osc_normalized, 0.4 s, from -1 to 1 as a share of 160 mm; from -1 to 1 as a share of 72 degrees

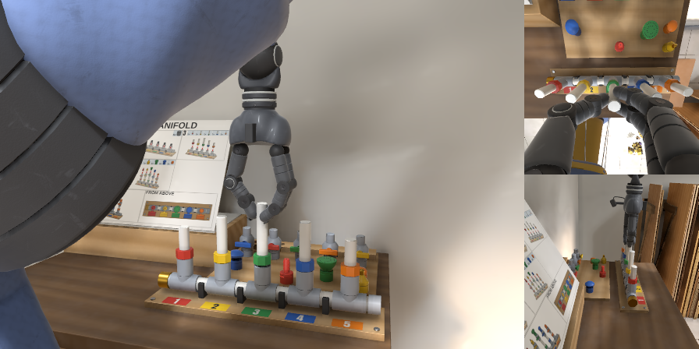R 571 -103 1008, 0 0 -100, 17 -98 0, 5, tips 0 -15 176, 15 11 177, -15 15 178. Camera -35 -471 1168, 85 51 -14, 51 -86 -1

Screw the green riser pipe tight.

[0.010, -0.007, 0.003, 0.001, -0.005, -0.589, 1.00, 0.000, 0.000, 0.000, 0.000, 0.000, 0.000, 0.000, 0.000, 0.000]
